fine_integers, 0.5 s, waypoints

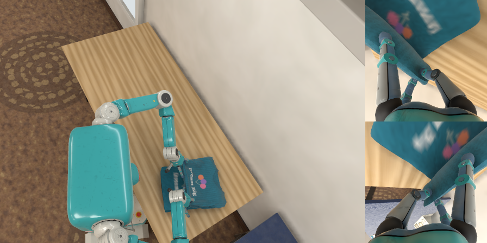R 428 -114 167, 39 0 -92, 92 -2 39, 2, tips 0 7 119, 84 0 118, 0 23 121, -75 0 122. L 432 117 168, 40 -3 -91, -91 1 -41, 2, tips 0 -10 118, 83 0 119, 0 -25 121, -76 0 122. Base. Camera 110 -347 1691, 22 43 -88, 97 -16 16
42823,-11417,16737,20231,19731,4119,213,0,724,11887,8390,0,11827,0,2277,12108,-7523,0,12182,43242,11663,16837,-19815,20224,-4516,247,0,-958,11776,8300,0,11883,0,-2546,12109,-7560,0,12151,0,0,0

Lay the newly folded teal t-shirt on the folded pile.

36691,-11309,10980,20846,20234,3221,0,0,2903,9739,8539,0,11758,0,-1505,9408,-7505,0,12148,37139,11780,10952,-20336,20820,-3629,0,0,-2968,9752,8471,0,11756,0,1212,9589,-7529,0,12165,-1,0,0
